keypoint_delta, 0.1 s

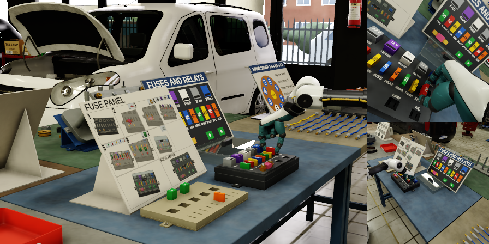R 282 385 1566, -1 100 2, -84 -2 55, 14, tips 16 25 124, 15 63 126, 7 45 63, -10 43 56, -22 42 51. Base. Camera 457, 0 19 98, 100 -1 0

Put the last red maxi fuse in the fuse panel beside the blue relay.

R501508500489499507513499491t501517495i503483494m500500500r500500500l500500500 B500500500
